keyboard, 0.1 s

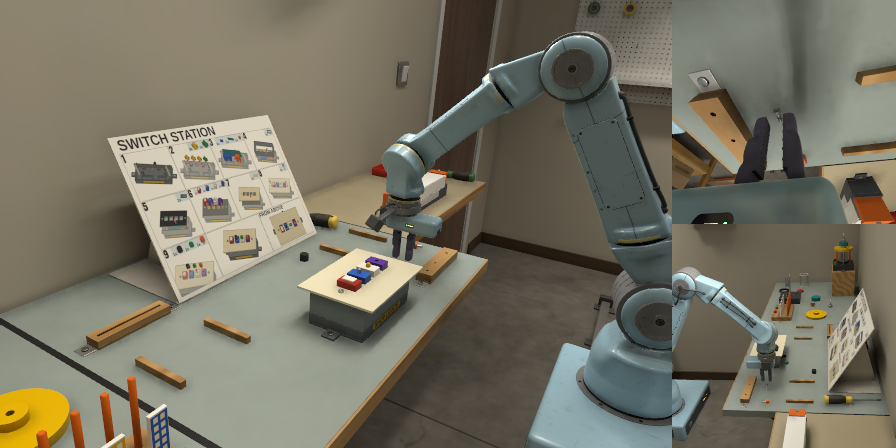R 151 403 952, 0 100 1, -86 0 50, 16. Camera 437, 2 34 94, 100 -5 0

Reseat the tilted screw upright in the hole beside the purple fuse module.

> f6 e2
